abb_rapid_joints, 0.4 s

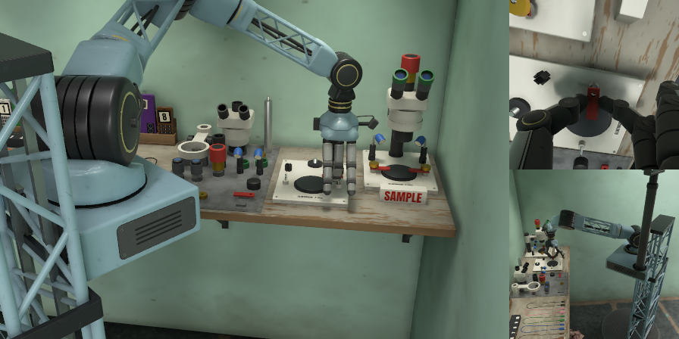R joints -42 72 -57 88 -113 -60 -80, 797 101 60, -1 1 -100, -70 -71 0, 13, tips 0 -21 176, 30 102 174, 0 15 178, -30 95 176. Torso joints 605. Base. Camera -305 -753 717, 62 66 -43, 73 -69 -1
MoveAbsJ [-42.0,71.5,-56.8,88.2,-112.6,-60.0,-79.9], vmax, fine, tool0;
g_MoveTo 12.9;
Set_thumb [0.0,-20.7,175.8];
Set_index [30.3,101.6,174.2];
Set_middle [0.0,15.5,177.7];
Set_ring [-30.3,95.0,176.3];
Set_torso [605.1];
Set_base [0.0,0.0,0.0];

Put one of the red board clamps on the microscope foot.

MoveAbsJ [-41.8,71.6,-56.7,88.2,-112.6,-59.9,-80.2], vmax, fine, tool0;
g_MoveTo 0.0;
Set_thumb [0.0,-14.8,173.8];
Set_index [30.3,107.5,169.9];
Set_middle [0.0,8.0,174.5];
Set_ring [-30.3,94.9,176.4];
Set_base [0.2,0.0,0.0];
